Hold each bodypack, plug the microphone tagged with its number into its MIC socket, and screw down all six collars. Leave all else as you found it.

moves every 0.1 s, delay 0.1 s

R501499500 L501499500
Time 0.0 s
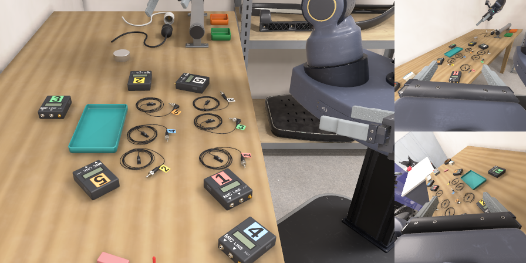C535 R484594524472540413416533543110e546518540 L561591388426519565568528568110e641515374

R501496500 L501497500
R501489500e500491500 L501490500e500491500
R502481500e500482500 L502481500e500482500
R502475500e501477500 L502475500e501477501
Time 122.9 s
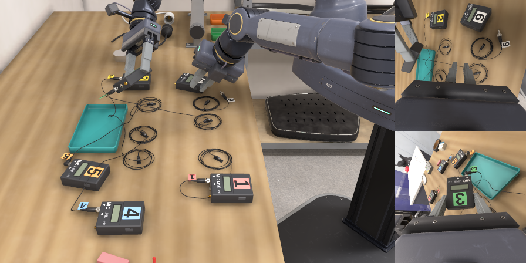C535 R461619473482561423438555557064e526540556 L509626476461584538592537513016e572563387

R441513483516531515500 L547513536514489472500
R446514485515529513500 L535508527511492480500
R451514488515527511500 L524505519509494486500
R456514490515524509500 L514502510506497492500
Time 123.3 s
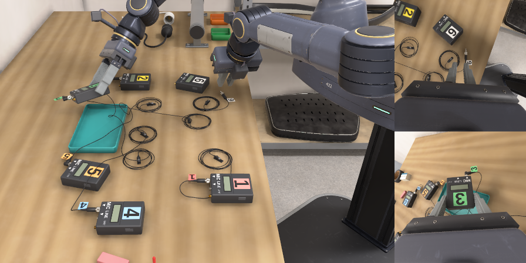C535 R438626467444568453462529588064e515532531 L524630488482585549596503529016e571569390

R459515490514522508500e483496407 L507501504502499497500
R462515492514521507500e490509409
R469514494512518505500e496516419
R476511494510514504500e501521429
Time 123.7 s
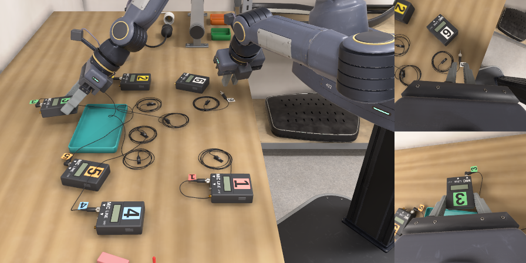C535 R421634463429569486489508599064e510534494 L526631489484585551595500530016e571570390

R481510494508511504500e502525444
R489512495505507503500e499524470 L501499500
R495514497e496521489
R499516499501501501500e495519497
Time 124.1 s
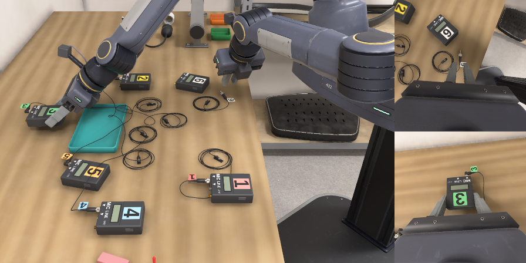C535 R415640462425567500500500600064e510543480 L526630489484585550595500530016e571570390

R501513499
R502506499
hold
R502500500
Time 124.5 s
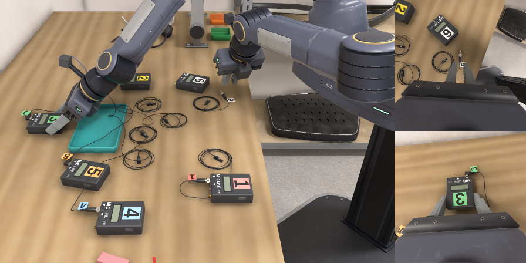C535 R415644461425566500500500600064e509546479 L526630489484585550595500530016e571570390

hold
R501500500500500500519
hold
hold
hold
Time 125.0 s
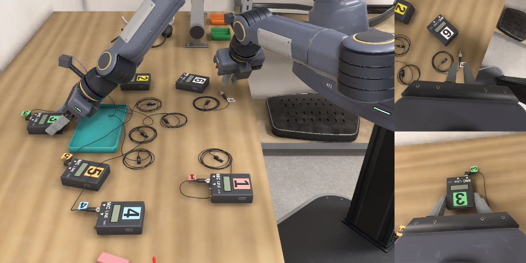C535 R415644461425566500500500600079e509547479 L526630489484585551595500530016e571570390

hold
hold
R503496500 L502500500
R504488500 L501504501
R505478500 L500508503
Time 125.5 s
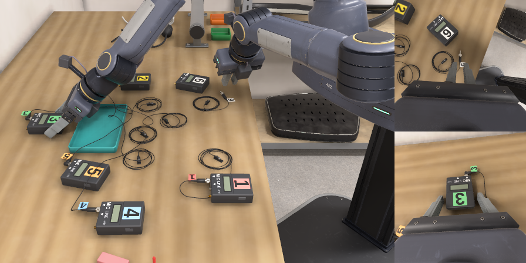C535 R415643461425566500500500600083e509545479 L526631489484585550595500530016e571570391

R505466501 L500512504
R504461501 L500514505
R500466500 L501512504
R497478500 L500509503
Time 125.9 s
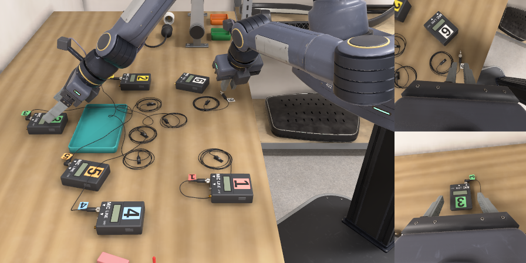C535 R416631462425566500500500600083e512536481 L525636491484585551595500530016e570573393

R498489499
hold
hold
hold
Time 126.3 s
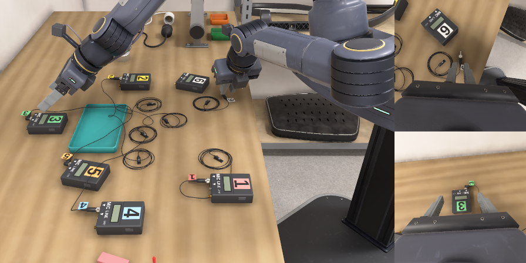C535 R415625461425566500500500600083e513533482 L525638491484585550595500530016e570574394

hold
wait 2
L500505505501498500500e499506504
L499510510501497500500e498509508
L499511510500498501500e497509511
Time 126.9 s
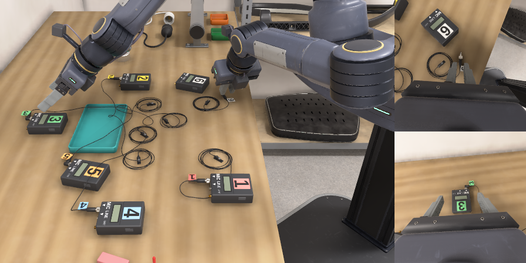C535 R415626461425566500500500600083e513533482 L524640493484584551595499532016e570575394

L499510508500498501500
L500509505
L500508503
L500504502
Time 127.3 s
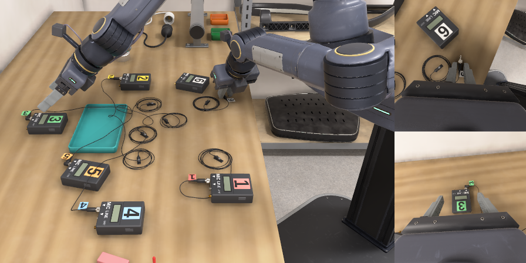C535 R415626461425566500500500600083e513533482 L524645496482584551594500534016e569578398

L501501501
hold
L501499500500500500484
hold
hold
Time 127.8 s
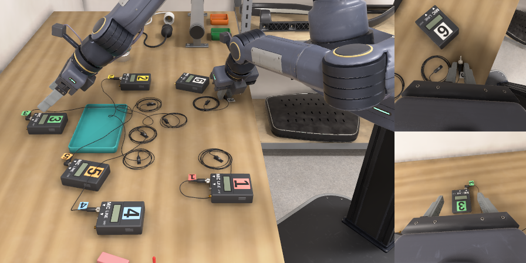C535 R415626461425566500500500600083e513533482 L523645496482584550594500534016e569579398

hold
hold
hold
hold
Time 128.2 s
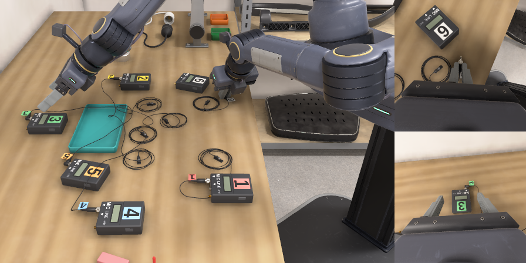C535 R415626461425566500500500600083e513533482 L523645496482584551594500534007e569579399

hold
L502496500
L502493500
L501489500
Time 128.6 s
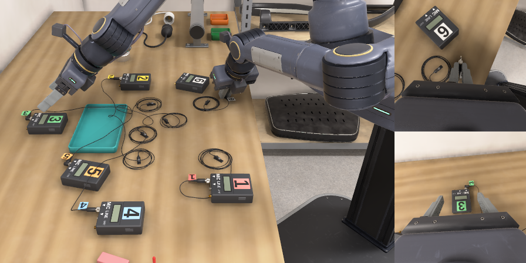C535 R415626461425566500500500600083e513533482 L523644496482584551594500534007e569578398

R503499501 L501486499
R510499505500501500500 L502483496
R519499509500502499500e507489495 L504481492
R533500516500504498500e509482501 L507484486
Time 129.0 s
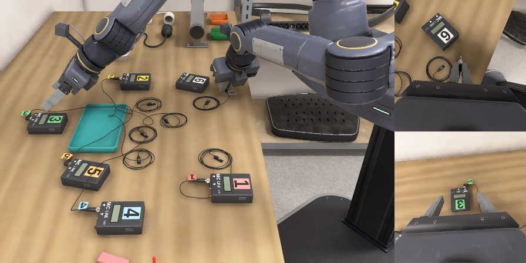C535 R419626463426567501502500600083e515530481 L524637495482584551594500534007e569574396

R544501522500505498500 L508488480
R551502526499505498500 L509491477
R553502527499506497500 L510492476
R554502527500506497500 L510492476
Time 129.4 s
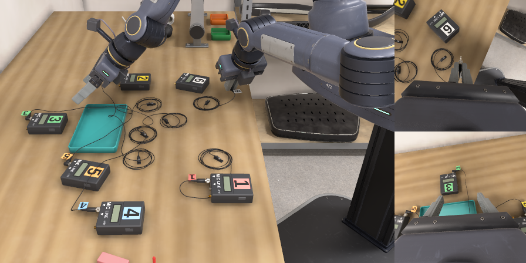C535 R436626472428569505508500600083e518522487 L527633487482584551594500534007e571572389

R554502527500506497500 L510492476
R554502527500506497500 L509492477
R553502527500506497500e510486514 L509493477e513500480
R554503528500506497500e509488513 L509493477e513500480
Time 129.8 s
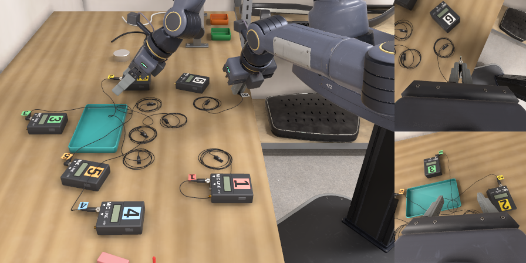C535 R462627485432572512517500598083e523512498 L531630475482584551594500534007e578569377

R554503527500506496500e508490514 L508493480e512499483
R554502527499506496500e507491515 L507493484
R553502527499506497500e505494516 L506495487
R554502528500506497500e502499523 L505497489
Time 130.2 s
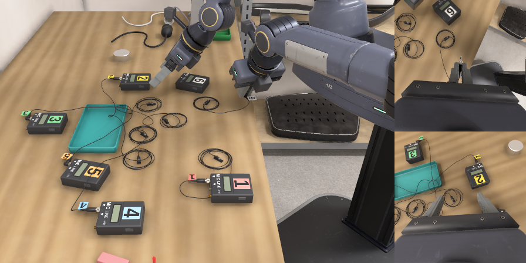C535 R485629497437576516526501597083e526508505 L534627468482584551594500534007e583568371

R553503527500506497500e499504531 L504498492
R553503527499506497500e497509537
R547505524499505498500e493515536 L501499499
R529512517500503498500e487524529
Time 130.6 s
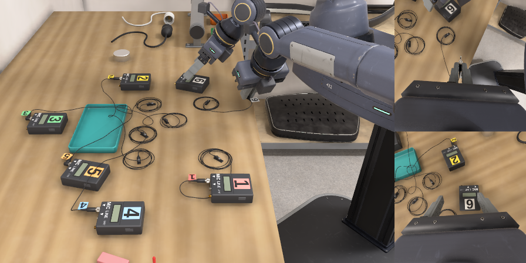C535 R504630507441578520533500594083e526510515 L534627466482584551594500534007e584568369

R508518508500502499500e483528519
R500513503e488520510
R500504501
hold
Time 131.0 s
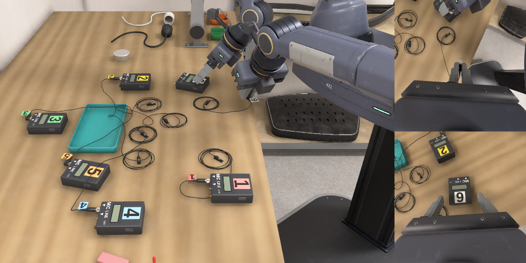C535 R508635510442579522535500594083e520519525 L534627466482584551594500534007e584568369

hold
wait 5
R501500500
hold
hold
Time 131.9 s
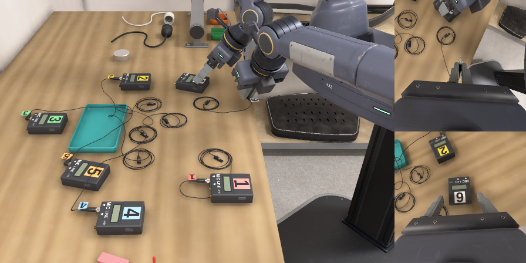C535 R508636510442579522535500594083e520519525 L534627466482584551594500534007e584568369

hold
R498505499e496508505
R496510499e493517511
R496513500e492521514
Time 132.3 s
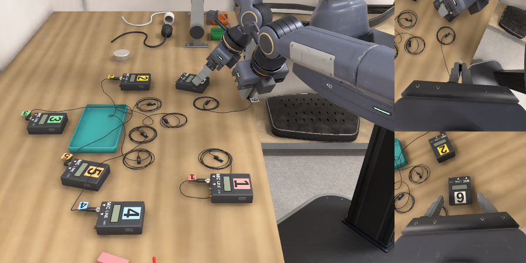C535 R507638510442579522536500593083e519523527 L534627466482584551594500534007e584568369

R498513501e492522515
R499512501e493521513
R500511500500500500500e494518510
R500506500e497511505
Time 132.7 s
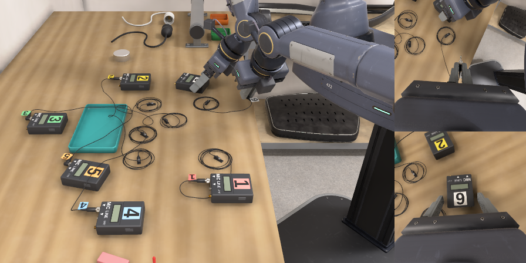C535 R506643511442579522536500593083e516530532 L534627466482584551594500534007e584568369

hold
hold
R501499499500500500460
R501500500500500500460
R501499500500500500460
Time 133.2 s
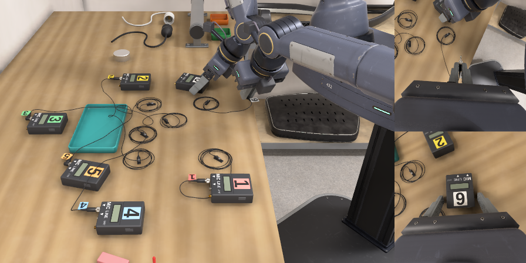C535 R505644510443579522536500593082e516532533 L534627466482584551594500534007e584568369

R502499500500500500460
R502499499500500500460
R501499500500500500490
R501499500500500500490
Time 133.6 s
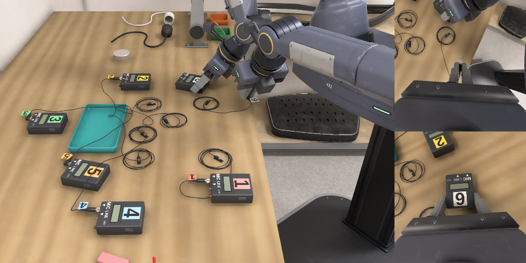C535 R505644510443579522536500593064e516532533 L534627466482584551594500534007e584568369

R501499500500500500490
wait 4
R501488500 L498499500500504500500
R502476499500498501500 L493498499500508500500
R508470493500488501500 L488498499500514500500
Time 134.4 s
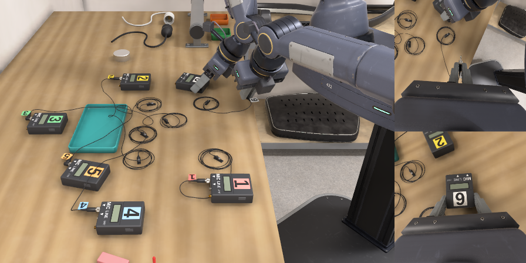C535 R505641511443579522535500594064e519527533 L533627466484585551595500530007e583569370

R514472486500476500500 L484498499500518500500
R516479482500467500500 L480498498500522500500
R516488480500463501500 L478497497499524501500
R517492479500461501500 L476497497499525501500
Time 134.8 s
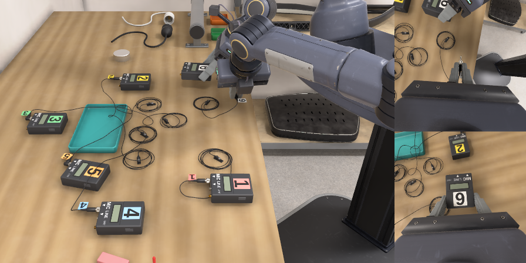C535 R511631504439579499498500600064e529516538 L525626465499585553600499502007e578573378

R518492479500461500500 L477498497500525501500
R523492479500462500500 L477498497500525501500
R528492479500462500500 L479497497500523501500
R532492481499462500500 L485498501500519500500
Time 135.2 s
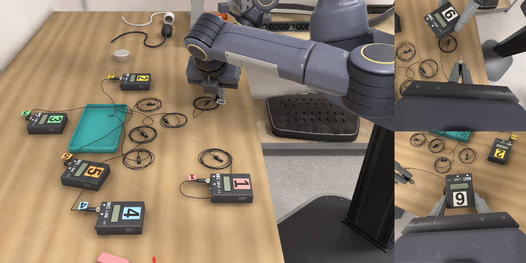C535 R519628495449579466444500583064e540509544 L515625464518585550594500466007e569573394

R533492482499464500500 L493499505500514500500
R521495483500476500500 L501499509499507501500
R507497483500487500500 L505499510
R501498488
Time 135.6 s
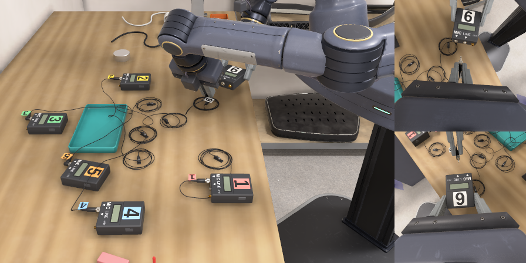C535 R529626489467579448416500554064e546506546 L512625466527585546587500450007e567573403

R501499496 L502499502
hold
hold
hold
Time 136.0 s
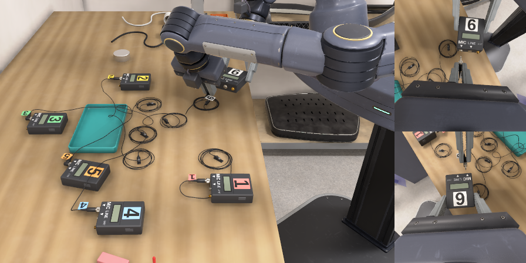C535 R529626486470579446413500550064e544507545 L513625467526585546587500450007e566573403

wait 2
R500499499 L501499500499501501500
R500499498 L501499502498501501500
R500499498 L502499502498501501500
R500499498 L502499502
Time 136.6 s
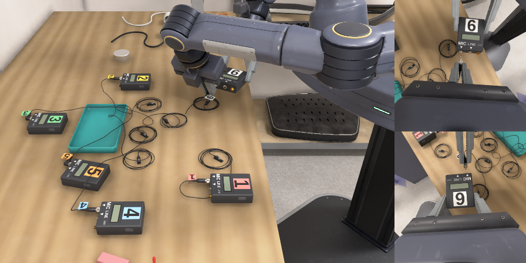C535 R529626485470579446413500550064e544507545 L513625468526586544586500449007e566572404

R500499497 L502498502499500501500
R500499497 L503498503
R500499497 L504499503
R500499497 L503499503
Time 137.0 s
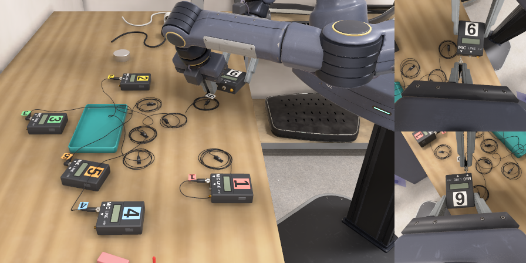C535 R528626484470579446413501550064e543507544 L513625469525587543586500449007e566571404

R499499497500500501500 L503499502
hold
hold
hold
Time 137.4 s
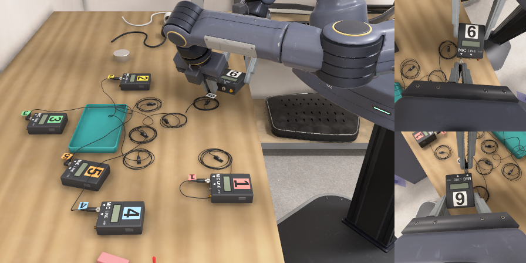C535 R528626483469579447413500550064e542507544 L513625469525587543586500449007e566571404

R500499498 L503499503
R498499496 L504499505
R498499494 L505499506
R497498493 L506499507
L507499508
